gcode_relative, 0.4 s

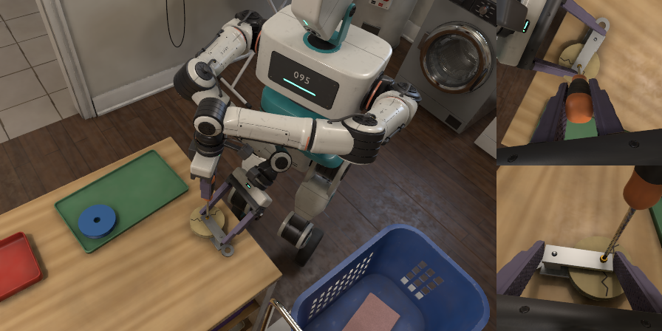R 494 -8 42, 74 -24 -63, -30 -95 0, 99. L 486 -41 188, 1 -1 -100, 93 36 0, 29. Base. Camera 911 290 999, -54 -29 -79, -57 81 9

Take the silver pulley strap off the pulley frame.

T1 G91 G1 X0.0 Y0.0 Z0.0 A0.0 B0.0 C0.0 S88.9
T2 G91 G1 X0.1 Y0.4 Z1.0 A-0.1 B0.0 C51.4 S0.0
